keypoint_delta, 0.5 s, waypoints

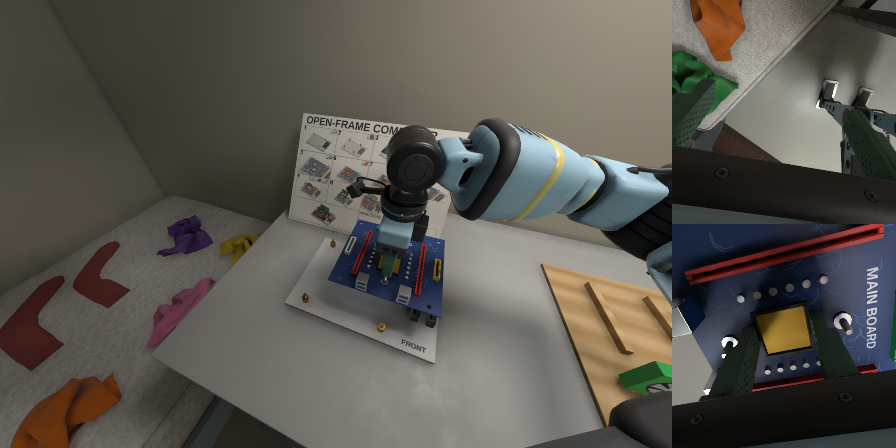R 104 340 281, 1 100 -1, 37 1 93, 44. L -491 339 54, 0 100 -1, 99 0 17, 110. Base. Camera 441, 0 66 75, 100 0 0

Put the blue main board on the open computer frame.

R421520549503500510493500494 L501499499499501502499501502 B500500500
